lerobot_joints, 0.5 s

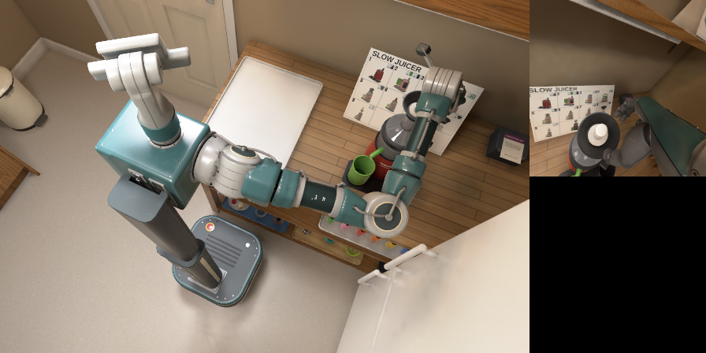R joints 45 79 -22 89 64 -79 46, 537 -534 1272, 13 17 -98, 75 -66 -1, 60, tips 15 10 124, 23 84 125, 7 84 126, -10 40 66, -22 39 59. Torso joints 877. Base. Camera -212 -374 2151, 35 17 -92, 43 -90 0
{"j1.pos": 44.9, "j2.pos": 79.4, "j3.pos": -21.8, "j4.pos": 88.6, "j5.pos": 64.1, "j6.pos": -78.8, "j7.pos": 46.4, "grip.pos": 62, "thumb_x.pos": 14.8, "thumb_y.pos": 9.5, "thumb_z.pos": 124.1, "index_x.pos": 23.4, "index_y.pos": 84.5, "index_z.pos": 125.4, "middle_x.pos": 6.7, "middle_y.pos": 84.1, "middle_z.pos": 125.6, "ring_x.pos": -9.7, "ring_y.pos": 39.7, "ring_z.pos": 65.6, "little_x.pos": -21.6, "little_y.pos": 38.9, "little_z.pos": 59.3, "t1.pos": 877.1, "forward.pos": 0.0, "left.pos": 0.0, "turn_left.pos": 0.0}

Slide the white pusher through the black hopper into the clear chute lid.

{"j1.pos": 36.9, "j2.pos": 100.2, "j3.pos": -29.9, "j4.pos": 95.1, "j5.pos": 81.7, "j6.pos": -62.4, "j7.pos": 48.8, "grip.pos": 63, "thumb_x.pos": 14.8, "thumb_y.pos": 9.3, "thumb_z.pos": 124.1, "index_x.pos": 23.4, "index_y.pos": 84.7, "index_z.pos": 125.4, "middle_x.pos": 6.6, "middle_y.pos": 84.3, "middle_z.pos": 125.6, "ring_x.pos": -9.7, "ring_y.pos": 39.7, "ring_z.pos": 65.6, "little_x.pos": -21.5, "little_y.pos": 38.9, "little_z.pos": 59.4, "t1.pos": 876.6, "forward.pos": 0.0, "left.pos": -0.1, "turn_left.pos": -0.1}
